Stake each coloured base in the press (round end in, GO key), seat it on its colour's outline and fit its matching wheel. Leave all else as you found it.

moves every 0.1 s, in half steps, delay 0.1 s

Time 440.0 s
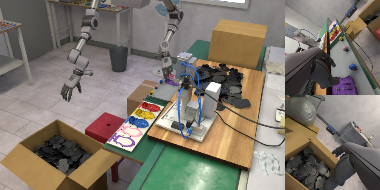C533 R402734611491599505448500415096t515488623i526605624m505606625r484606622l460602603e421642700 L560728670532594486519508598018t515477625i522430626m505456574r489460566l473462559e579640762

B445500500
B451500500
B463500499
B477500499
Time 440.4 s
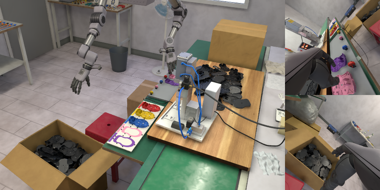C533 R412735631491599506448500415096t515488623i526605624m505606625r484606622l460602603e430642719 L570728690532594486519508598018t515477625i522430626m505456574r489460566l473462559e588640781

hold
hold
hold
hold
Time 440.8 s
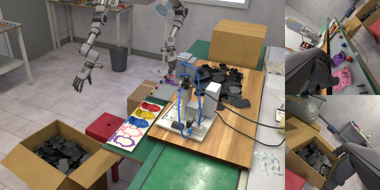C533 R412734632491599505448499415096t515488623i526605624m505606625r484606622l460602603e431642721 L570727690532594486519508598018t515477625i522430626m505456574r489460566l473462559e589640783

hold
hold
hold
L503526503t500497500i500503500
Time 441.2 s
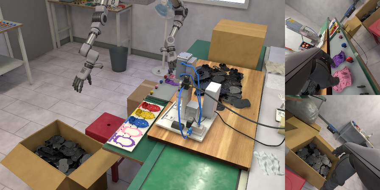C533 R412734632491599505448500415096t515488623i526605624m505606625r484606622l460602603e431642721 L570728691532594486519508598018t515477625i522430626m505456574r489460566l473462559e589640783

L506552503t500495500i500506500
L504552501t500495500
L501538501t500495500i500506500
L501520501t500495500i500506500
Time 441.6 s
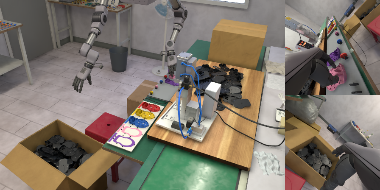C533 R412734632491599505448500415096t515488623i526605624m505606625r484606622l460602603e431642721 L571737691532594486519508598010t515471625i522436626m505456574r489460566l473462559e587644779

L501508501501498501500t500495500i500506500
Lt500495500i500507500
L500500500500500500500t500499499i500503499
Lt501495498i500506497r500500499
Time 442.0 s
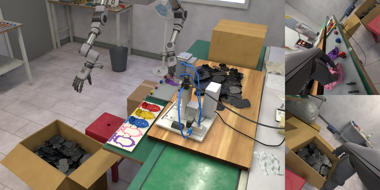C533 R412734632491599505448500415096t515488623i526605624m505606625r484606622l460602603e431642721 L571738691531594487518508598005t515469625i521441627m505456574r489460566l473462559e587645779

Lt501490497i499510496m500500497r500500497l500500498
L499496499i499508497
L497490500t501494499i500505499m500500497r500500497l500500497
L490474505m500500497r500500497
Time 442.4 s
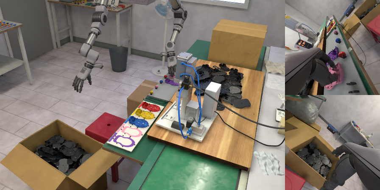C533 R412734632491599505448500415096t515488623i526605624m505606625r484606622l460602603e431642721 L571737691532594486519508598004t514468624i521441626m505456571r489460563l473462557e587644779

L482456508m500500497l500500498
L469446504m500500497r500499498l500500498
L459446492500502500500
L454460464499504499500
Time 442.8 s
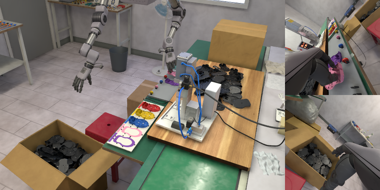C533 R412734632491599505448500415096t515488623i526605624m505606625r484606622l460602603e431642721 L565727692531594486519508598004t515468625i521441626m505456568r488459560l473462555e582642786

L454478434497506497500
L453488412496508499500
L455494406496508499500
L458496412497508497500
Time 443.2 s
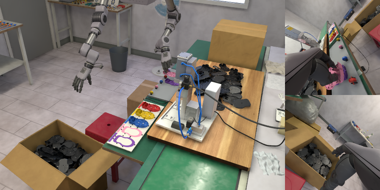C533 R412734632491599505448500415096t515488623i526605624m505606625r484606622l460602603e431642721 L555724675532593482524510597004t515468625i521441626m505456567r488459560l473462555e573653778

L462496423497508497500i499506497m500500499r500500499l500499499
L476496449i500506498
L489498474
L495500490
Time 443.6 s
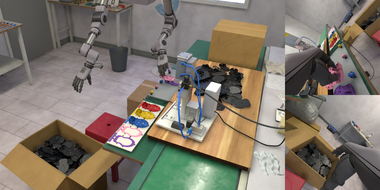C533 R412734632491599505448500415096t515488623i526605624m505606625r484606622l460602603e431642721 L549723663532593480528511595004t515468625i521441626m505456567r488459559l473461554e568660769

L499500499
hold
hold
B501500500
B506500500
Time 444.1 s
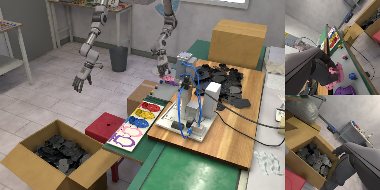C533 R412734632491599505448500415096t515488623i526605624m505606625r484606622l460602603e431642721 L549723663532593480528511595004t515468625i521441626m505456567r488459559l473461554e567660769

B516500500
B528500500
B539500500
B548500500
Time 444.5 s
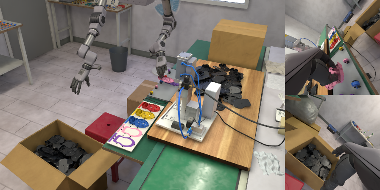C533 R407734623491599505448500415096t515488623i526605624m505606625r484606622l460602603e426642711 L545723654532593480528511595004t515468625i521441626m505456567r488459559l473461554e563660759

B556500500
B561500500
B565500501
B567500501
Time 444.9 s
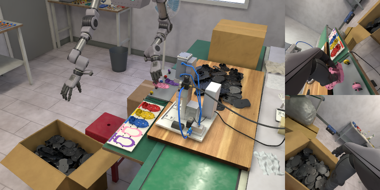C533 R396734600491599505448500415096t515488623i526605624m505606625r484606622l460602603e415642688 L533723630532593480528511595004t515468625i521441626m505456567r488459559l473461554e552660736

B567500500
B566500500
B561500500
B554500500
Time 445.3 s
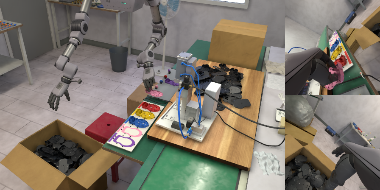C533 R383734574491599505448499415096t515488623i526605624m505606625r484606622l460602603e402642663 L521723605532593480528511595004t515468625i521441626m505456567r488459559l473461554e539660711

B546500500
B536500500
B526500500
B515500500
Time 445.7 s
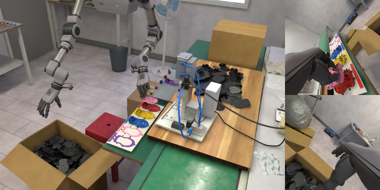C533 R376734559491599505448500415096t515488623i526605624m505606625r484606622l460602603e395642648 L513723590532593480528511596004t515468625i521441626m505456567r488459559l473461554e532660696

hold
hold
hold
hold
